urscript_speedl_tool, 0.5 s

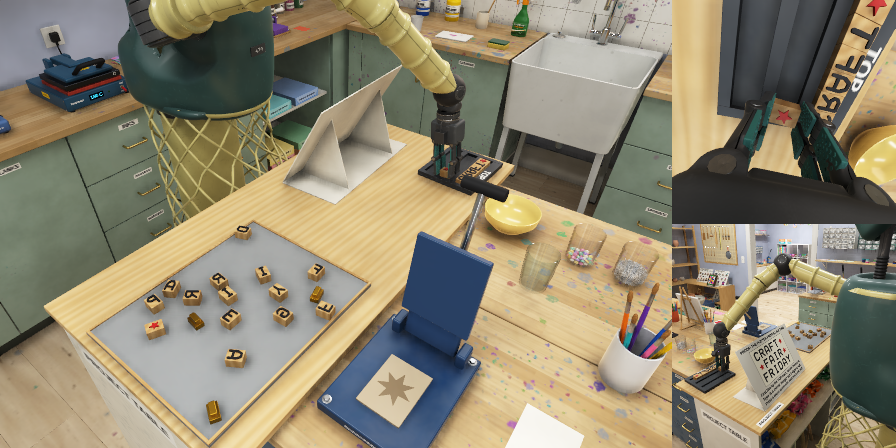R 324 724 1185, 10 99 -9, 75 -13 -65, 33. Base. Camera 770, 0 62 79, 100 0 0

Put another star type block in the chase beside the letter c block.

speedl(in_tool([-0.004, 0.007, 0.013, 0.26, 0.00, 0.00]), a=5)
rq_move(201)
set_base([0.000, 0.000, 0.000])
